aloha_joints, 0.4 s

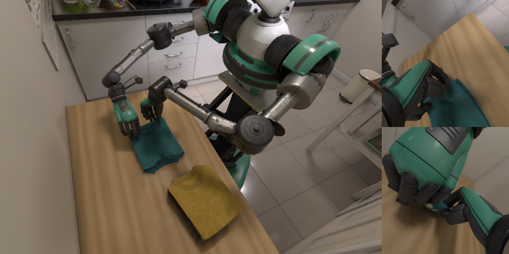R joints 66 37 -69 72 114 -62 -72, 539 -80 834, -1 22 -98, 1 98 22, 4, tips 17 41 123, 21 61 126, 4 59 125, -13 54 122, -27 56 109. L joints 76 16 -82 89 78 -68 -20, 433 -88 854, 0 22 -98, -1 98 22, 0, tips 16 -42 123, 21 -56 125, 4 -55 125, -13 -52 122, -28 -54 109. Torso joints 250. Base. Camera 687 429 1485, -43 -49 -76, -83 55 11
[1.327, 0.281, -1.436, 1.557, 1.356, -1.190, -0.344, 0.00, 0.016, -0.042, 0.123, 0.021, -0.056, 0.125, 0.004, -0.055, 0.125, -0.013, -0.052, 0.122, -0.028, -0.054, 0.109, 1.151, 0.644, -1.209, 1.261, 1.983, -1.073, -1.255, 0.04, 0.017, 0.041, 0.123, 0.021, 0.061, 0.126, 0.004, 0.059, 0.125, -0.013, 0.054, 0.122, -0.027, 0.056, 0.109, 0.250, 0.000, 0.000, 0.000]

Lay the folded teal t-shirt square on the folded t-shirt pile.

[1.334, 0.262, -1.452, 1.533, 1.351, -1.218, -0.338, 0.17, 0.015, -0.031, 0.125, 0.021, -0.063, 0.125, 0.004, -0.062, 0.126, -0.013, -0.063, 0.122, -0.028, -0.065, 0.109, 1.151, 0.644, -1.209, 1.261, 1.982, -1.073, -1.255, 0.00, 0.018, 0.058, 0.116, 0.020, 0.048, 0.121, 0.005, 0.052, 0.122, -0.013, 0.053, 0.122, -0.027, 0.055, 0.109, 0.250, 0.000, 0.000, 0.000]
